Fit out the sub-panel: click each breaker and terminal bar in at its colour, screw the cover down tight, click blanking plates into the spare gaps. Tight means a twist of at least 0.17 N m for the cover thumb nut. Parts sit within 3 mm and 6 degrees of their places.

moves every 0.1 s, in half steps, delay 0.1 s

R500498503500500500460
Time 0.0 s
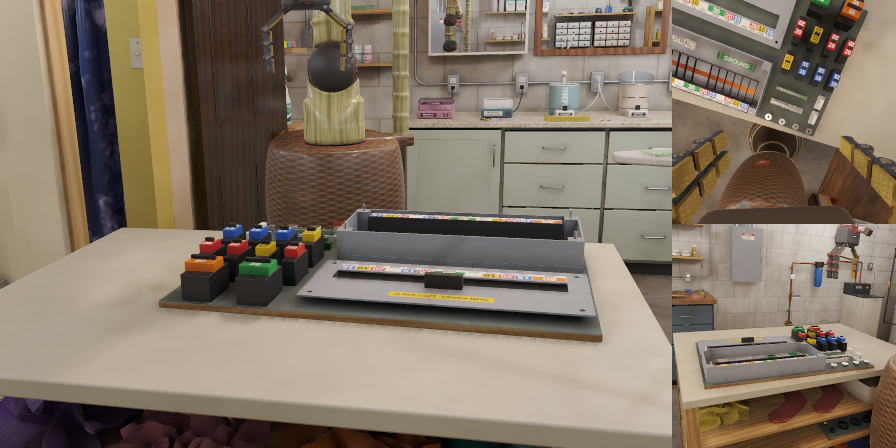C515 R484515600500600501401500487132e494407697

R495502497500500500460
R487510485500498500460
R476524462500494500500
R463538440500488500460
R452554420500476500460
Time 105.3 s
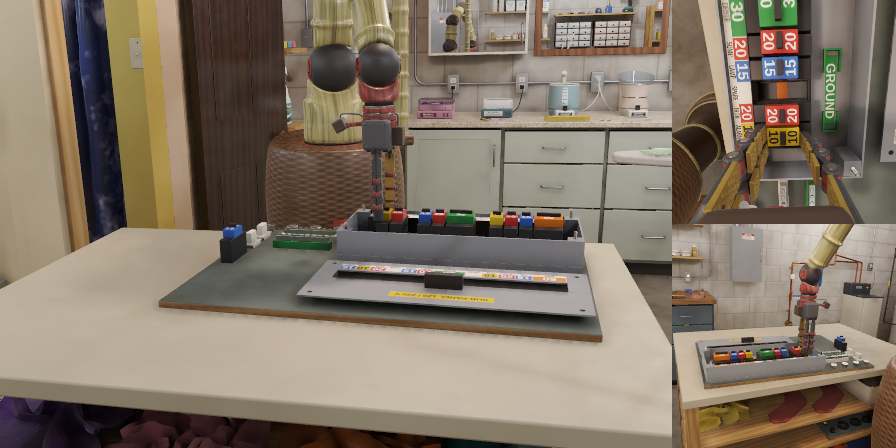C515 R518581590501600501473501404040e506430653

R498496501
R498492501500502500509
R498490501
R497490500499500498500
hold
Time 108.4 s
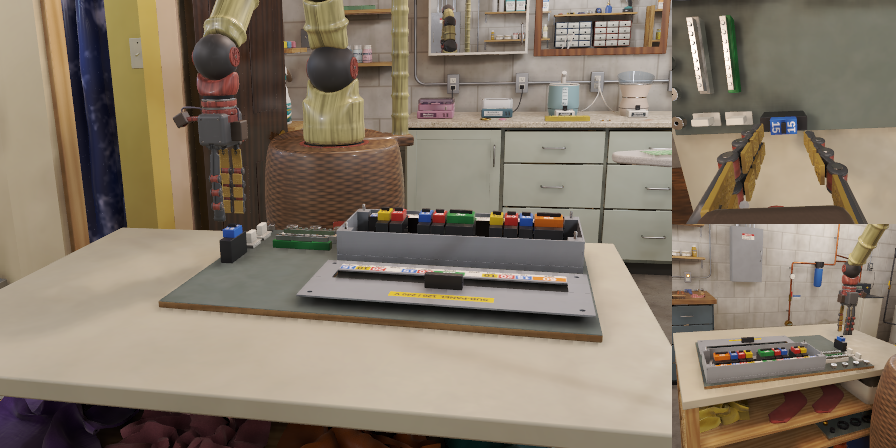C515 R444575577500600501473501404052e471434648

hold
R504498502
hold
R504496502
hold
R503496503
hold
R503502503
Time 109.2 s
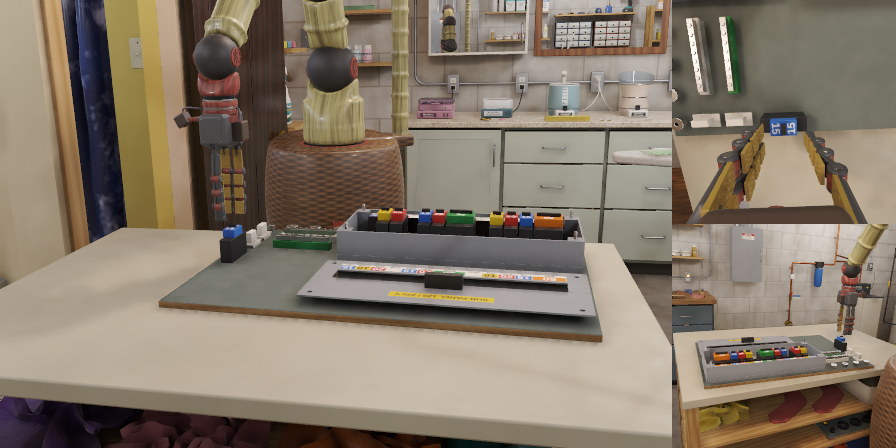C515 R444576577500600501473501404052e472434648

R501510502
R501522502
R501532502
R500534503498500501483
R501526504
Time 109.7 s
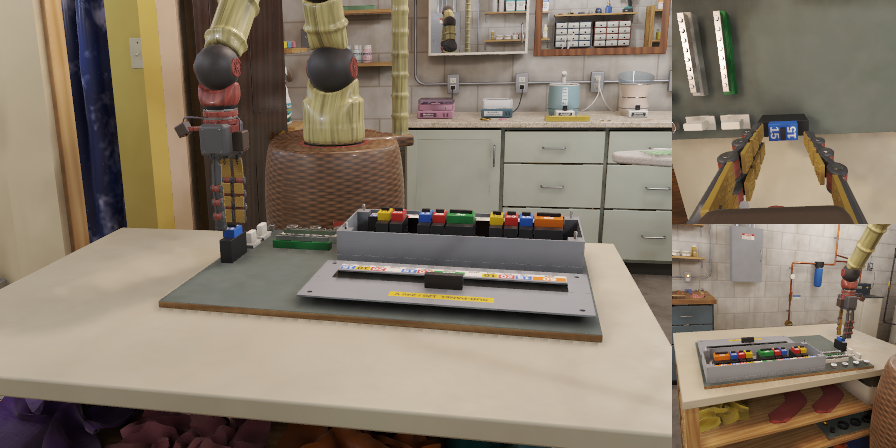C515 R444582577500600501473501404052e471437645

R503514503500500500478
hold
hold
hold
hold
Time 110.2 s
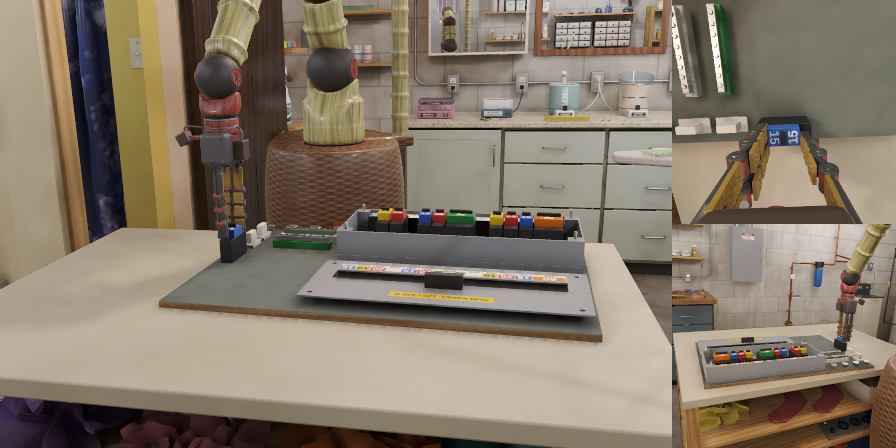C515 R444584577500600501473501404039e470438644

hold
hold
hold
R501488502
R501472502
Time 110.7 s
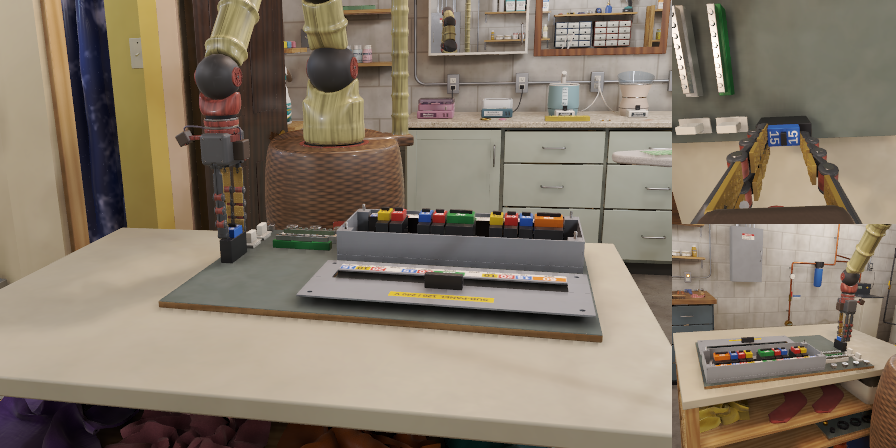C515 R444584577500600501473501404039e470438644

R509446505
R526420510
R558410517
R592416523
R617438528
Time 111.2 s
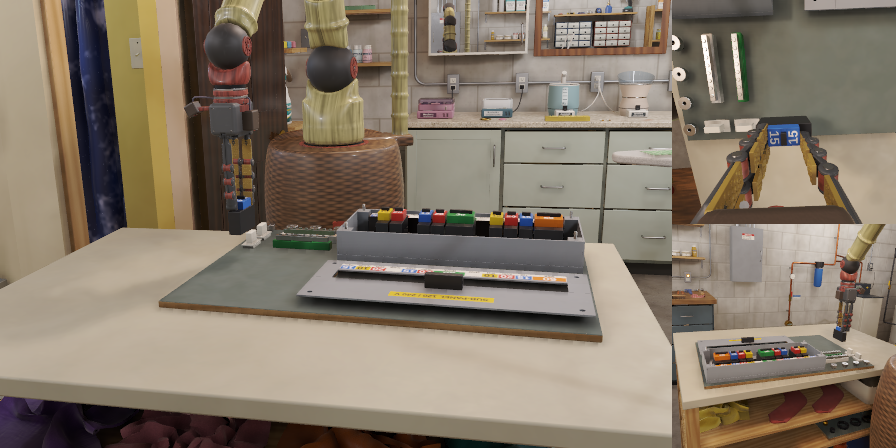C515 R454567579500600500473500404039e478428655

R631460529
R636478530
R638490531
R636496532
R635498534
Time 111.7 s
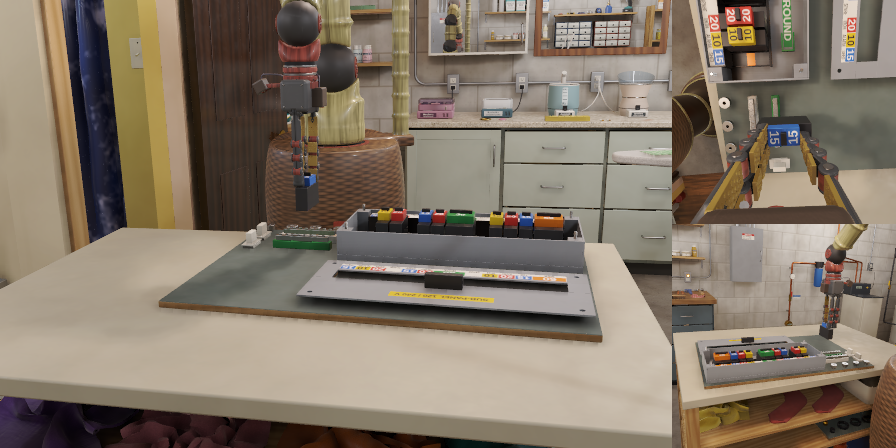C515 R487562586499600501473500404039e493422664

R622498528
R603498524
R576502520
R550504513
R528504508
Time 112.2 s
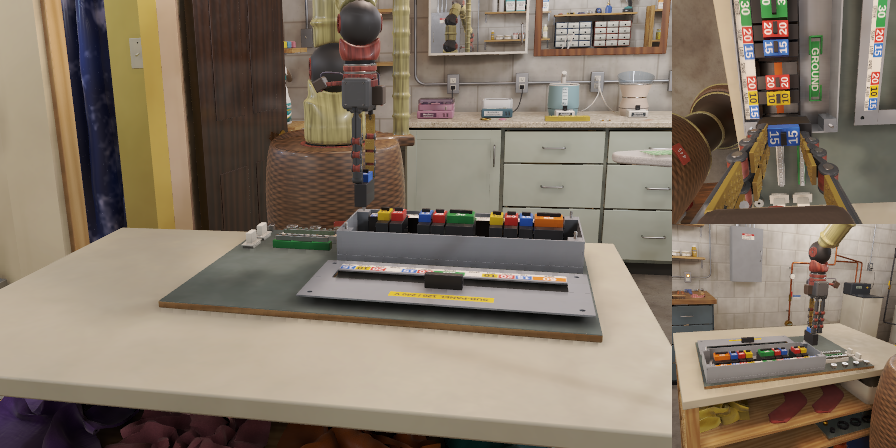C515 R509562591499600501473501404039e500421667

hold
hold
hold
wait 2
R496496501
hold
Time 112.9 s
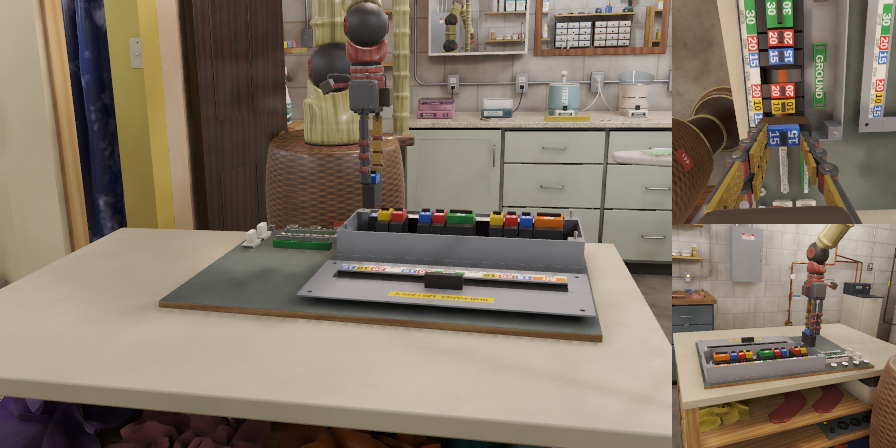C515 R512563592500600501473501404039e501421667

hold
hold
R497510503497502500500
R497524503496502501500
R498538504496502501500
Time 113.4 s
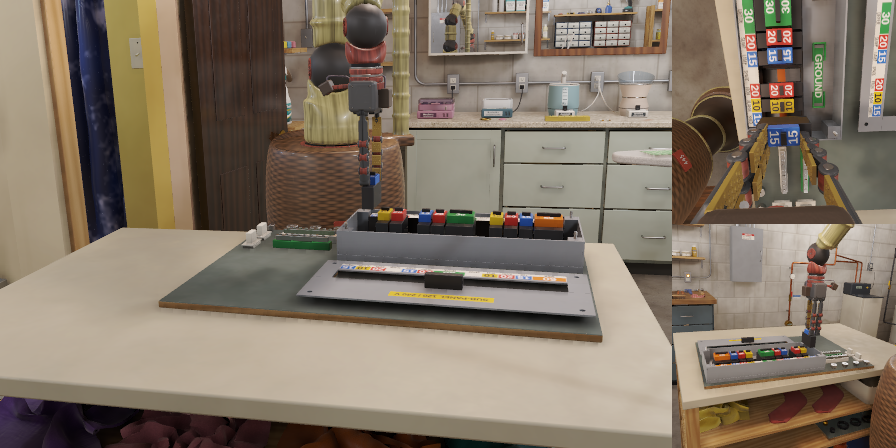C515 R511565592500600500472500404039e502422666

R498544504496500501500
R499546506
R499544506497500500500
R498534504
R497528503
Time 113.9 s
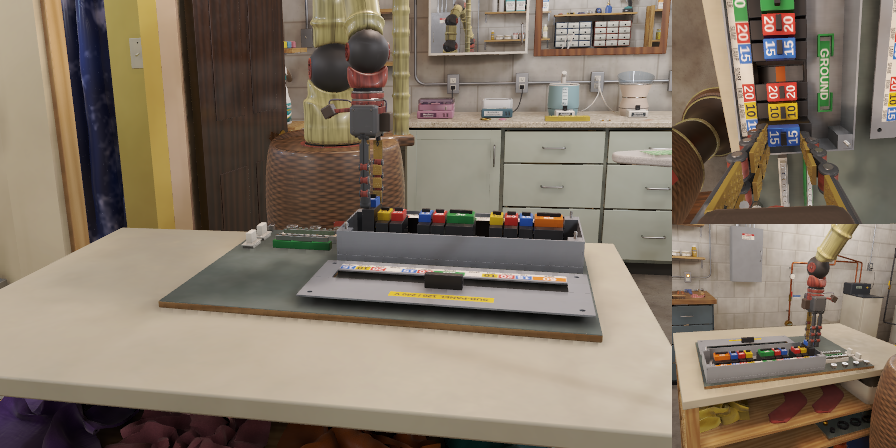C515 R512577592499600498472497404039e503426660

R496520498502500499500
R496518498504500499509
R496518498504500499500
R497520500504500499500
R497526500
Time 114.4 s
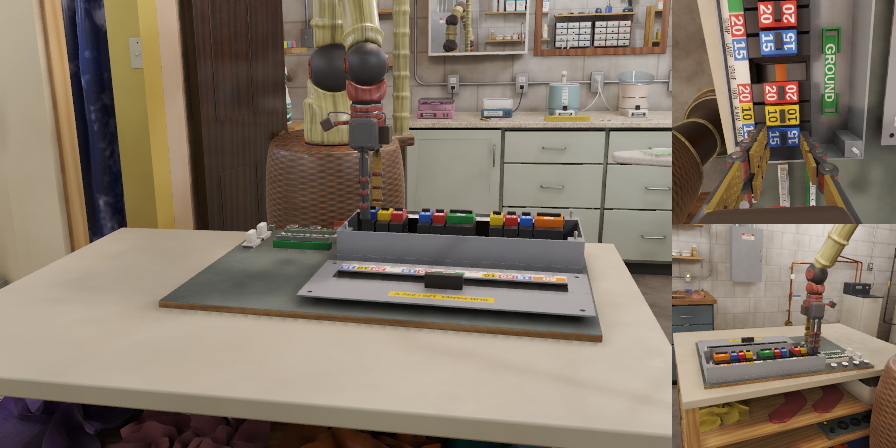C515 R511581592500600501472501404039e503429655

R497536503
R497540503
R497542503
hold
R497536503
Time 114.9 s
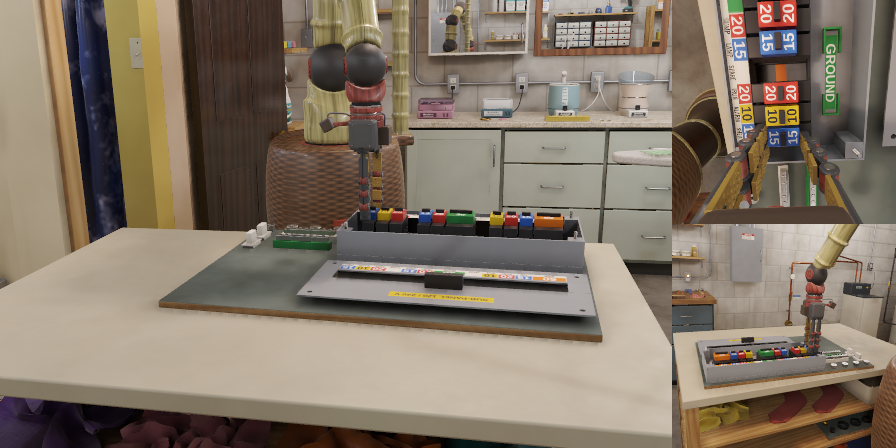C515 R511581592500600501472501404040e503430654

R497520503498500501500
R497504500
R497496500
R497492500500500500510
R497490500500500500509
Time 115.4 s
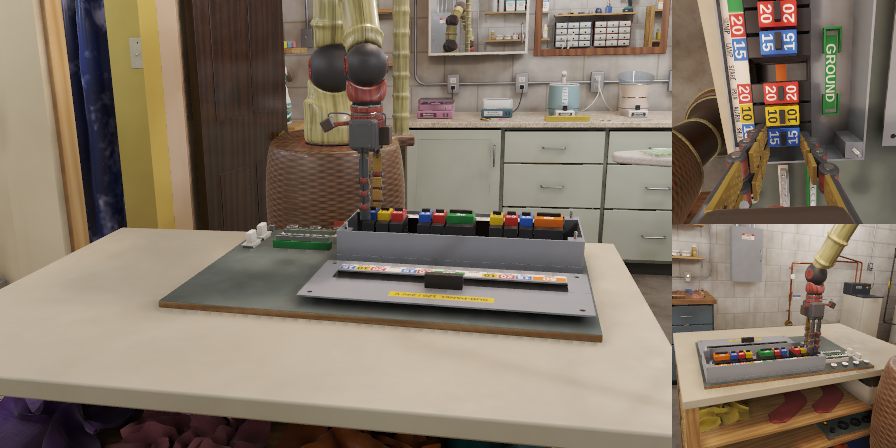C515 R511581592500600501472501404039e503429655

hold
hold
R497490500497500500500
hold
hold
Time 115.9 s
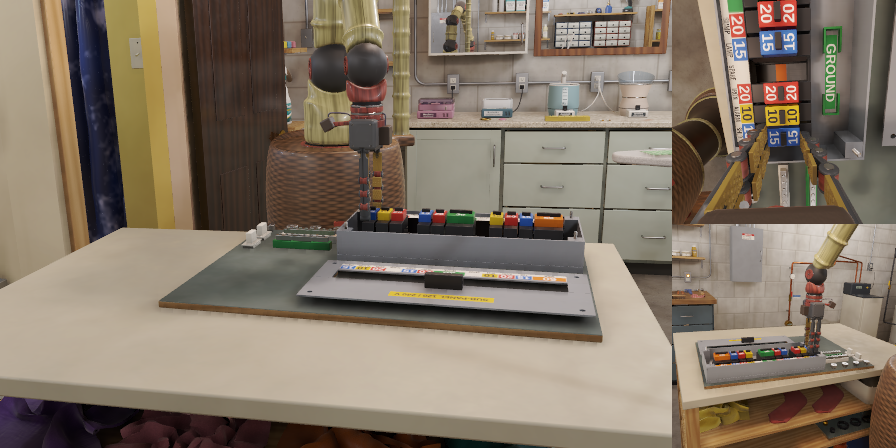C515 R511581592500600501472501404040e503429656

hold
hold
hold
R498484501
R494470502500500500473
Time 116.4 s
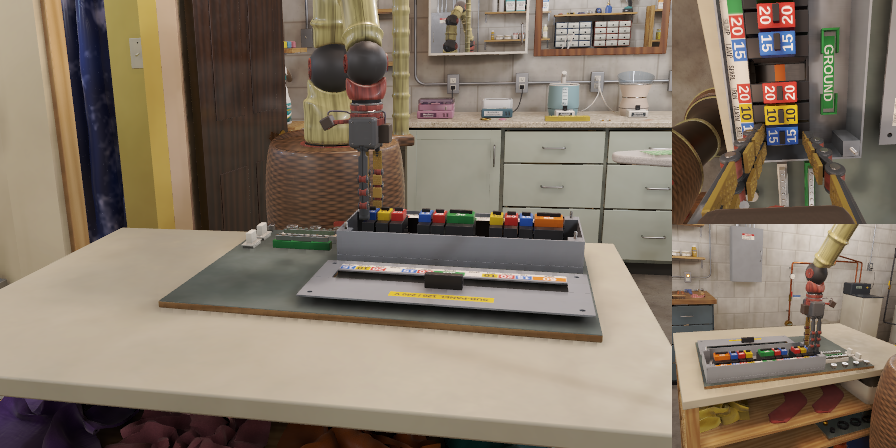C515 R511580592500600501472500404049e503428656

R477456501
R453456500
R419468497
R392486496
R384502495
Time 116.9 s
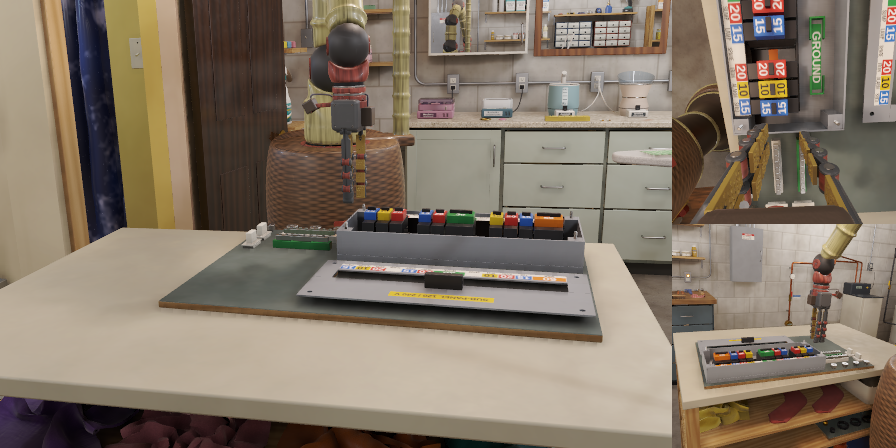C515 R498572591500600500472501404032e496424661

R393510493
R415524495
R438532497500498503500
R466534500
R486526502
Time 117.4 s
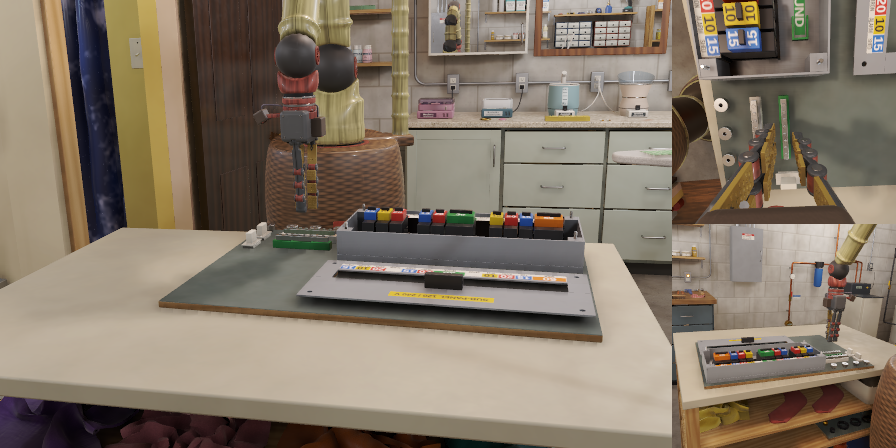C515 R478578589501600501473501404022e488428656

R497514503
hold
hold
hold
hold
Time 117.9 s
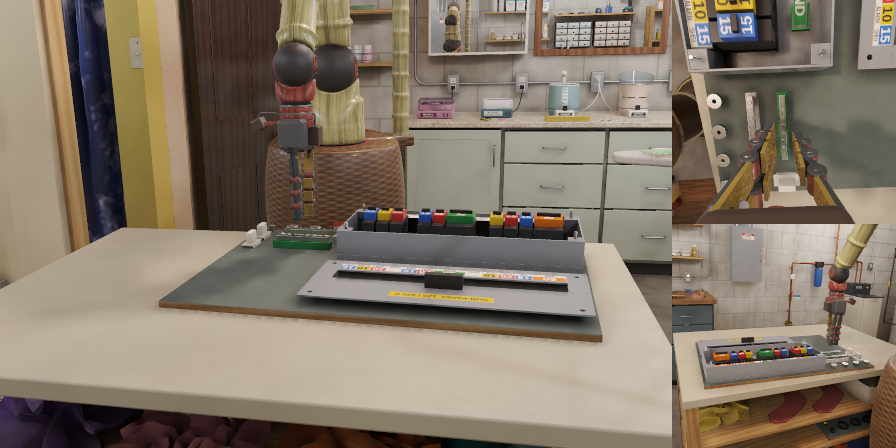C515 R478580590500600501473501404022e488429655

hold
hold
R501498502
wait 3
R501508502
R500522503
R500540503
R498546501500500500486
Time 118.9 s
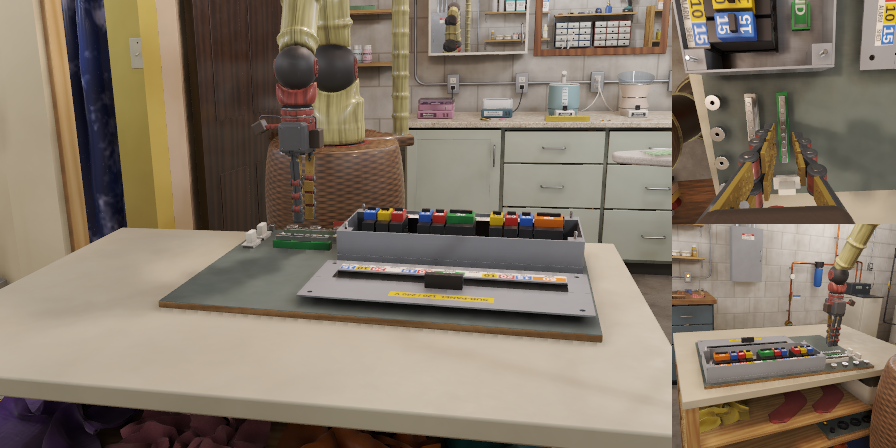C515 R478583589500600501473501404022e487431652

R500540503
R500526503500500500478
R500512503
hold
hold
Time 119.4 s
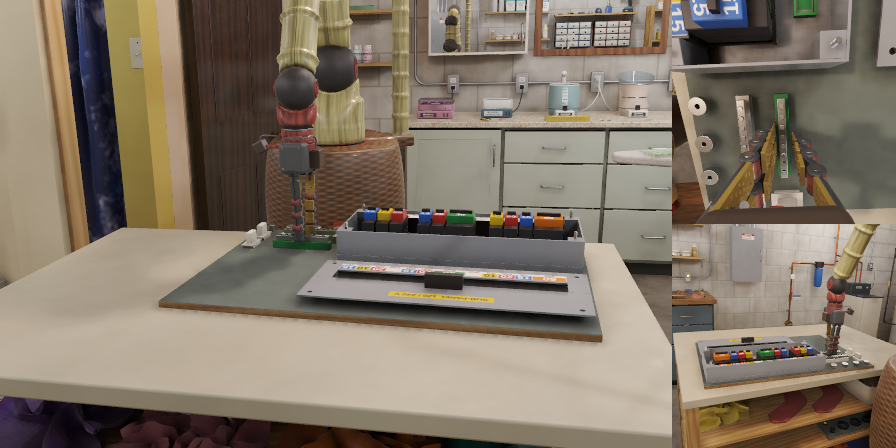C515 R478591589500600501473501404019e487435648

hold
hold
hold
hold
R500494503
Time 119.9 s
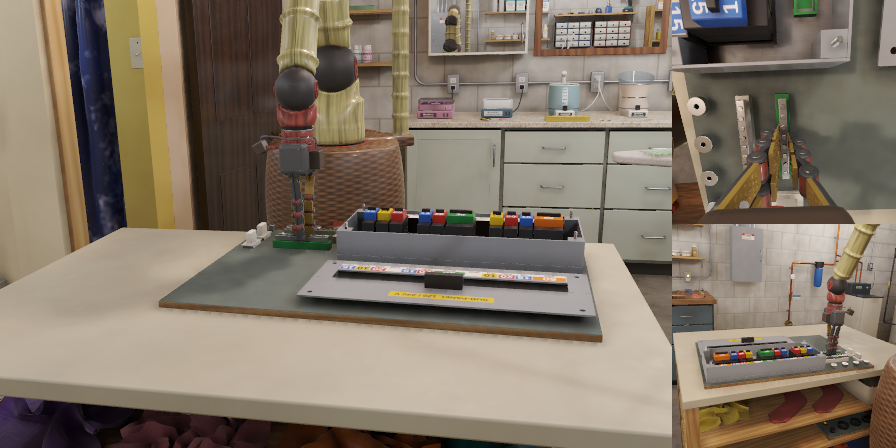C515 R478591589500600501473501404009e487435648

R500482503
R501466502
R504440499
R513420497
R537408485
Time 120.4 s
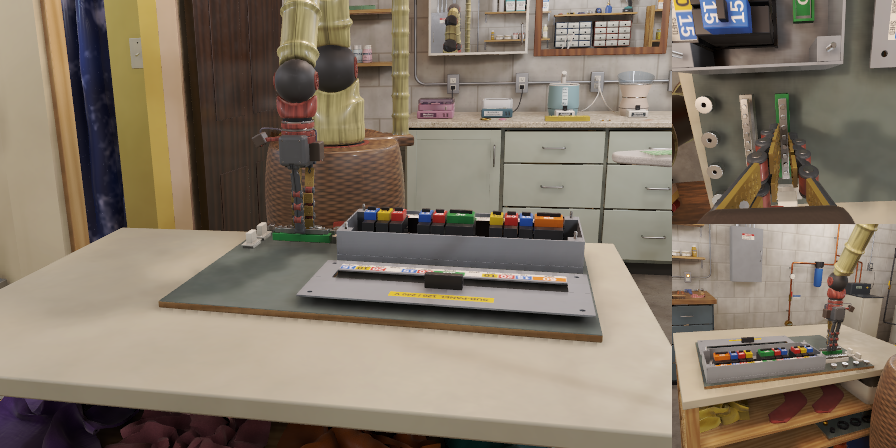C515 R479584589500600501473501404009e488430654

R565414475
R592434460
R608458452502500499500
R617480450
R617492450
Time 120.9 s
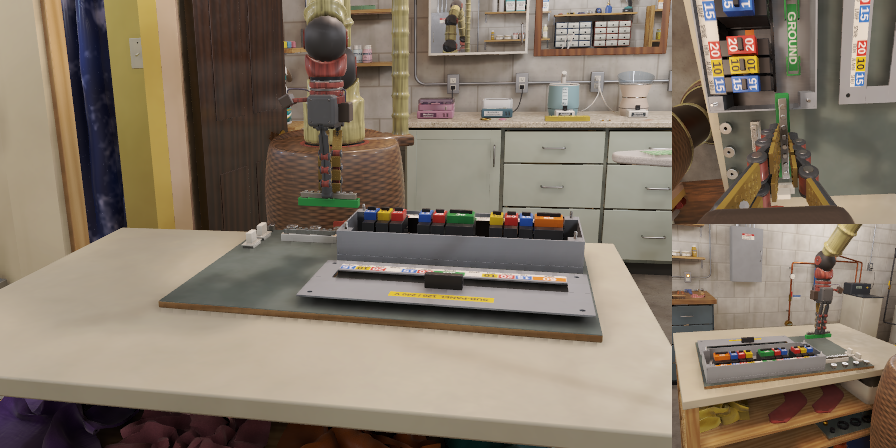C515 R498568580499600502473501404009e498426655

R609500453500500497500
R600506458
R583516465
R564524473
R534528485
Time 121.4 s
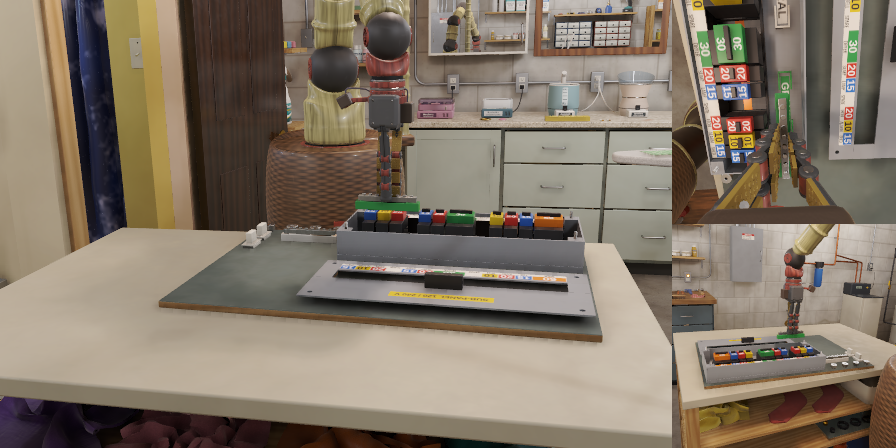C515 R523570569499600503473502404009e509433646

R515524493
R500514500
hold
hold
hold
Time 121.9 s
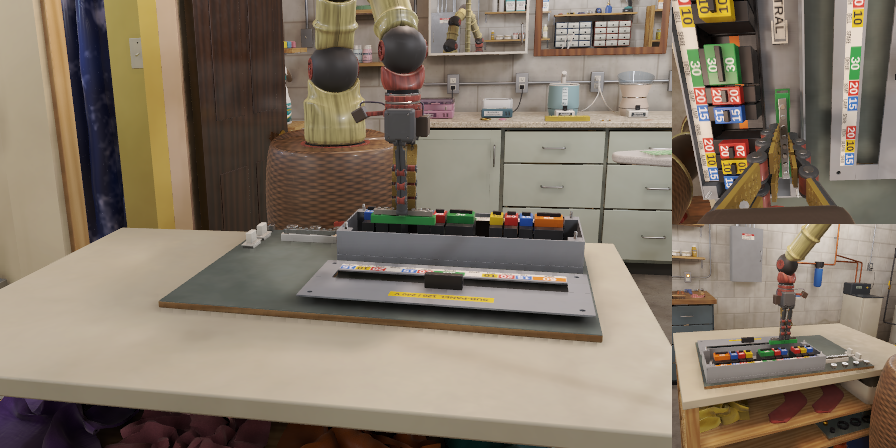C515 R526574568500600502473502404009e510435644

R498498501
hold
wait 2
R497496503
hold
hold
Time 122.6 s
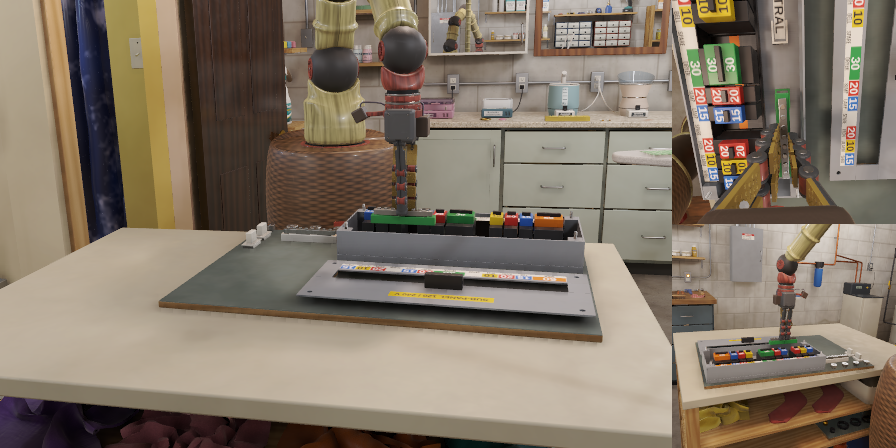C515 R526574568500600502473502404009e510435644

R497510503
R497526503
R497544505
R497548503
R497542503
R497528503
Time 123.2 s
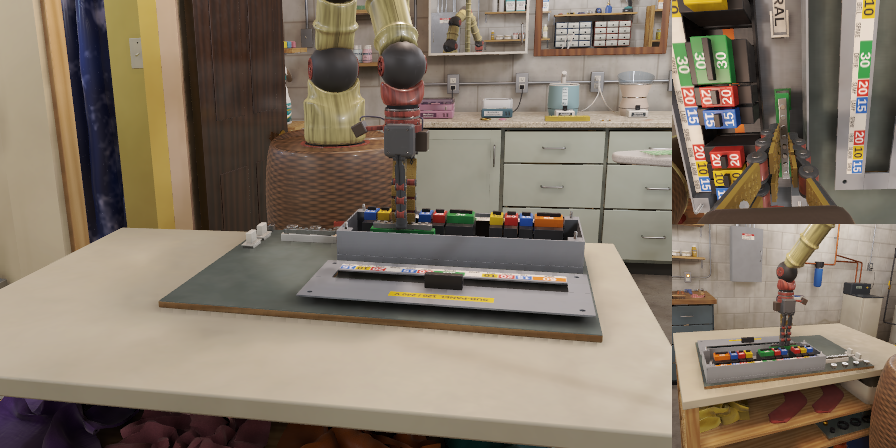C515 R526583568500600502473502404009e511440639

R500518503499500498500
R498514501499500498509
R498516501
R497520503
R498520504
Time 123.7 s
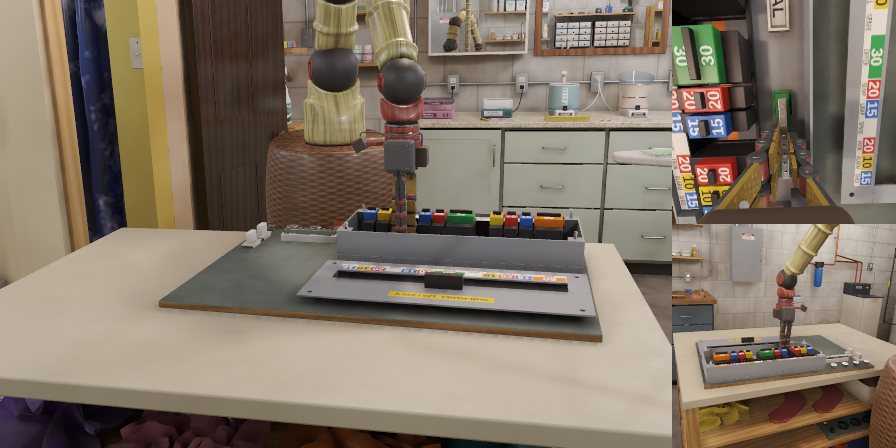C515 R526589568500600501473501404010e511442637

R498524504
R497528503
R497530503
hold
R497526503
